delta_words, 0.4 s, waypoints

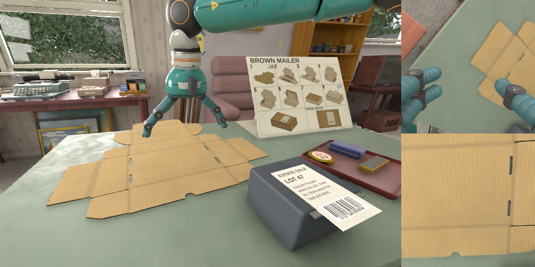R -33 157 389, -4 99 11, 93 0 36, 126, tips 0 -94 132, 12 95 133, -12 95 133. L -353 73 203, 19 94 28, 54 -34 77, 59, tips 0 39 146, 12 -38 147, -12 -38 147. Base. Camera 250, 0 39 92, 100 0 0

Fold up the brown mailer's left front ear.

R down 13 away 1t500506505i500493504m500493504 L right 0 open 1t500500500i500500500m500500500
